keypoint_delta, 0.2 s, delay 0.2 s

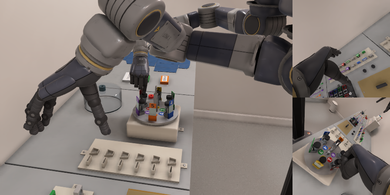R -4 459 991, 0 100 0, -1 0 -100, 0, tips 21 44 81, 17 50 125, 7 44 74, -10 40 67, -23 38 60. L -127 253 397, 0 100 0, 98 0 -18, 96, tips 15 12 123, 21 -106 124, 4 -106 125, -13 -107 122, -28 -104 102. Base. Camera 612, 1 44 90, 100 -1 0

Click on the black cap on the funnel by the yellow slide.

R536486513503500499495500500t501500500i500499500m500500500r500500500l500500501 L501500499500499500500499500 B500500500
